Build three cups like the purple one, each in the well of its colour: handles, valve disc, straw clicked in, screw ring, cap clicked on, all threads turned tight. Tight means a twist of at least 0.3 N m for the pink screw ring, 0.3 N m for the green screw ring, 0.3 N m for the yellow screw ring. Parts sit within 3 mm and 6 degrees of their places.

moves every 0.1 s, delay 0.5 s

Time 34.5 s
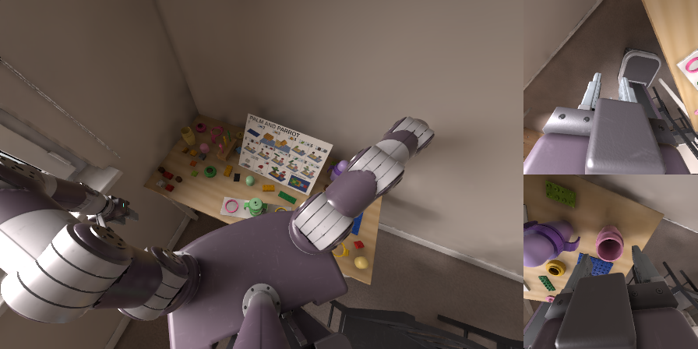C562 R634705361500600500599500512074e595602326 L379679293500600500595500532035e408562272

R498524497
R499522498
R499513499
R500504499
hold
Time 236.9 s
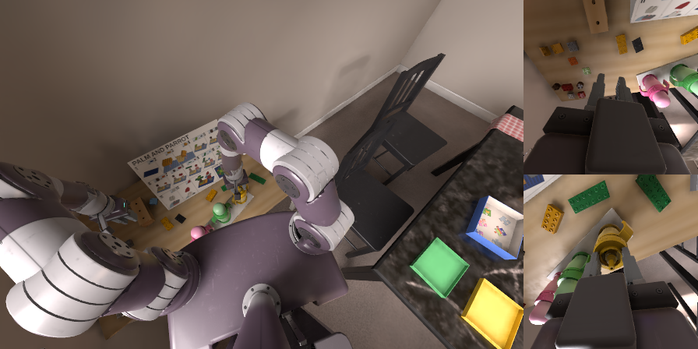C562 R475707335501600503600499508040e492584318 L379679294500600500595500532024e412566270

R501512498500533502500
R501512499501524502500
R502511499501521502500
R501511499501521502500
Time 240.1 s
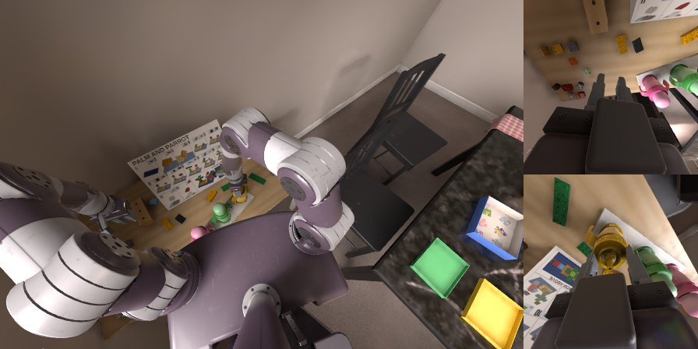C562 R475707334501600501509501400054e494585316 L380679293500600500595500532024e413566270

R520468514500504500515
R528483521500504500500
R534499526500505500500
R542511531500507500500
R548517534500508500500
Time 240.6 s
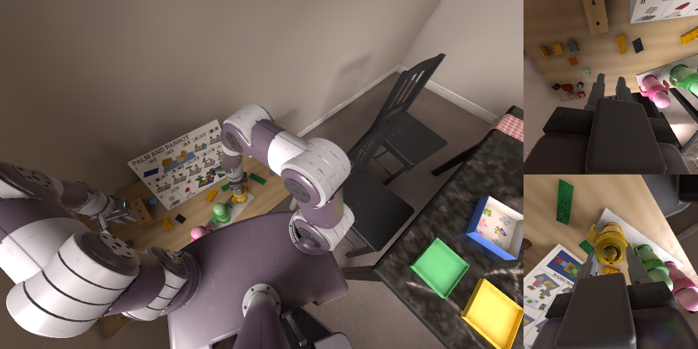C562 R477700335501600501509501400054e498577314 L380679293500600500595500532024e413566269

R553519535500508500500
R555519534500508499500
R556519533501508499500
R557519532501509499500
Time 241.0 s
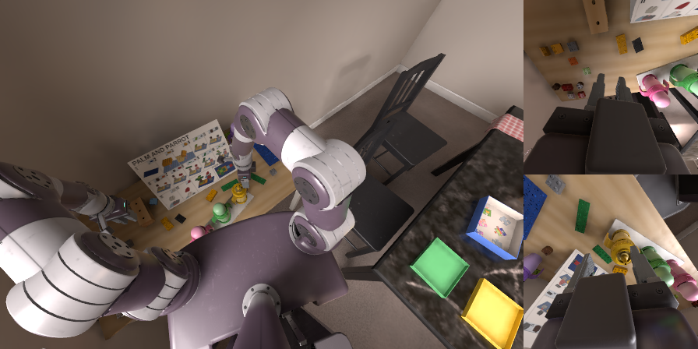C562 R488695345500600501502501400069e507575321 L379679293500600500595500532024e413566270

R558519530501509500500
R558520529501508500500
R559520527501508499500
R559519525501508499500
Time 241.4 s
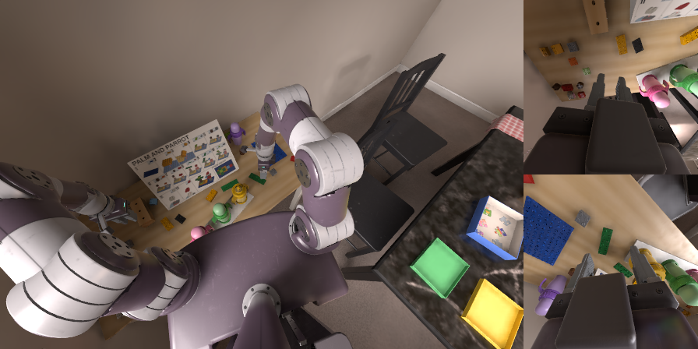C562 R513704361500600500489500401069e521583333 L379679293500600500595500532024e413566269

R558518523501508499500
R556518521501508499500
R546515516500507499500
R533512511500505499500
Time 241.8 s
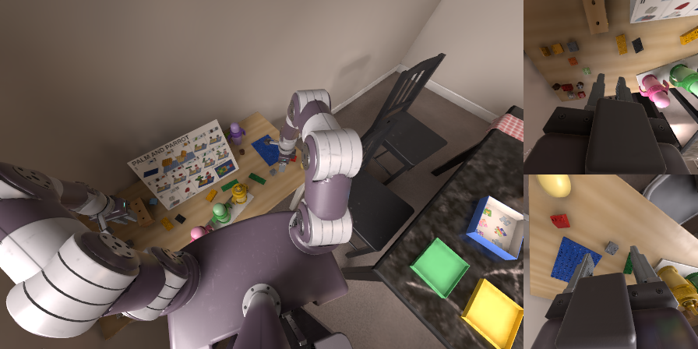C562 R536713374499600500476500403069e537593341 L379679293500600500595500532024e412566269

R517506505501502499500
R506502501
R501499500
hold
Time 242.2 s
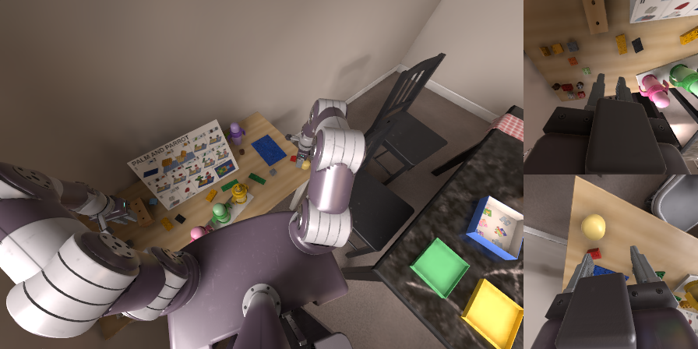C562 R558721382499600499466499406069e551605344 L379679293500600500595500532024e412566269

hold
hold
hold
R499499499
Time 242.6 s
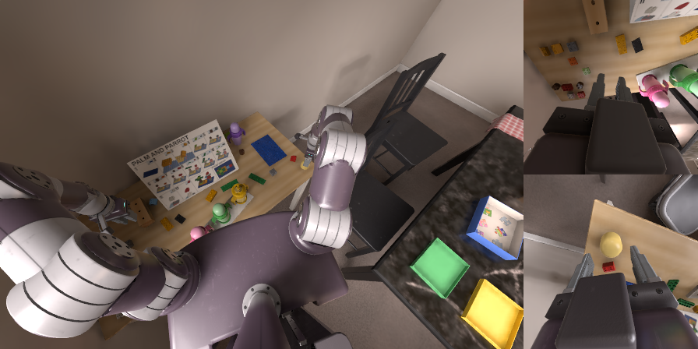C562 R563723384500600500464500407069e554608345 L379679293500600500595500532024e412566269

hold
hold
hold
R500508499
R499517498
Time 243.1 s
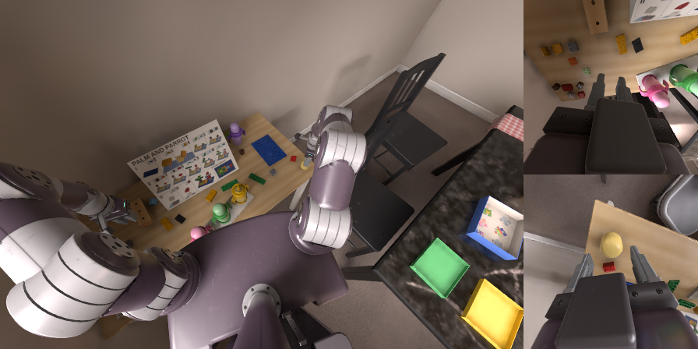C562 R562722384500600500464500407069e553608345 L379679293500600500595500532024e412566269

R499524498
R500525499
R500523499
R500519500
R500511499
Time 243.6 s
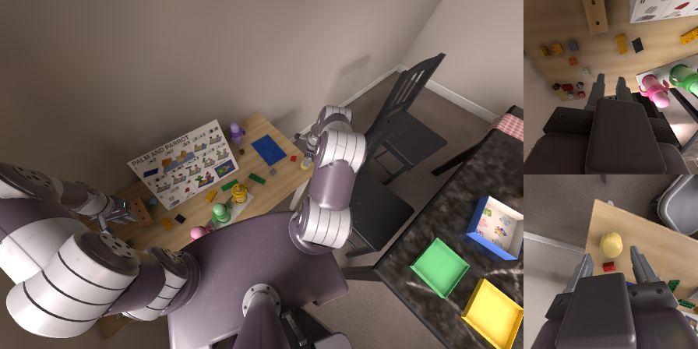C562 R562726384500600500464500407069e553611345 L379679293500600500595500532024e412566269

hold
hold
R500499499500500500460
R500499499500500500460
